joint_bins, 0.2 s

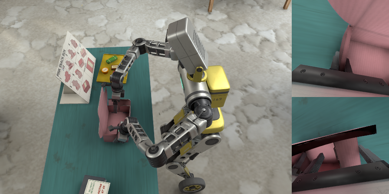R joints 79 34 -86 96 80 -77 71, 479 -90 72, 12 18 -98, -13 -97 -19, 108. L joints 84 37 -108 107 -131 62 -102, 498 126 21, 48 -5 -88, -11 -99 0, 9. Torso joints 377. Base. Camera 386 942 1422, -5 -62 -78, -100 10 -1

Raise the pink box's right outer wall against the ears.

116 153 138 162 101 167 150 243 128 128 128 128 128 128 128 16 128 128 128 128
